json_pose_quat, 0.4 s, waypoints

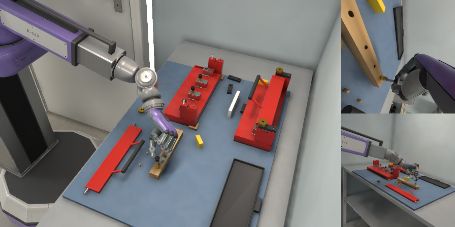R 729 -126 84, 0 -76 -65, 100 -1 0, 0, tips 15 39 121, 16 64 122, 7 33 75, -8 30 68, -17 31 61. Base. Camera 1029 -627 820, -33 64 -69, 89 46 0
{"arm": {"position": [0.729, -0.126, 0.084], "rotation": [0.297, 0.645, 0.639, -0.297], "gripper": 0.000, "thumb": [0.015, 0.039, 0.121], "index": [0.016, 0.064, 0.122], "middle": [0.007, 0.033, 0.075], "ring": [-0.008, 0.030, 0.068], "little": [-0.017, 0.031, 0.061]}, "base": [0.000, 0.000, 0.000]}

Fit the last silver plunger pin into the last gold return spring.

{"arm": {"position": [0.728, -0.128, 0.083], "thumb": [0.016, 0.044, 0.120], "index": [0.016, 0.059, 0.121], "middle": [0.007, 0.034, 0.075], "ring": [-0.009, 0.030, 0.067], "little": [-0.016, 0.032, 0.062]}}
